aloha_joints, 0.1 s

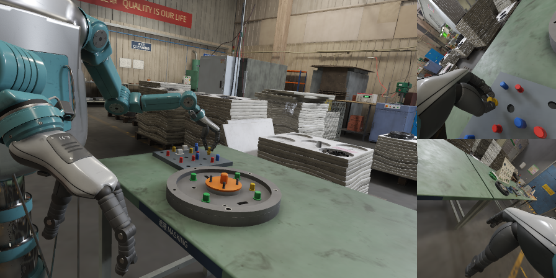R joints 19 11 -11 121 6 -96 15, 473 -206 137, 0 0 -100, 100 0 0, 96, tips 15 -12 123, 21 106 124, 4 106 125. L joints -14 41 35 96 33 -64 19, 346 622 63, -1 0 -100, -78 -62 1, 5, tips 15 -35 124, 25 -56 126, 6 -56 125. Torso joints 352. Base. Camera 693 -434 342, -31 93 -21, 94 34 9
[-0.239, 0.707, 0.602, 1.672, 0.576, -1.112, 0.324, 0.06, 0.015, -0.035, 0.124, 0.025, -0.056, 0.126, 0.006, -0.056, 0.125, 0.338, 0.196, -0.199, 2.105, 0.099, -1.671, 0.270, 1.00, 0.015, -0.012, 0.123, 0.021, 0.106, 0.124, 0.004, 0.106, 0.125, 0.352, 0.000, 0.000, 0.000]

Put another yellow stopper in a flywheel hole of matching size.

[-0.233, 0.722, 0.601, 1.752, 0.575, -1.186, 0.359, 0.00, 0.017, -0.049, 0.120, 0.022, -0.047, 0.123, 0.005, -0.050, 0.122, 0.338, 0.196, -0.199, 2.105, 0.099, -1.671, 0.270, 1.00, 0.015, -0.012, 0.123, 0.021, 0.106, 0.124, 0.004, 0.106, 0.125, 0.352, 0.000, 0.000, 0.000]
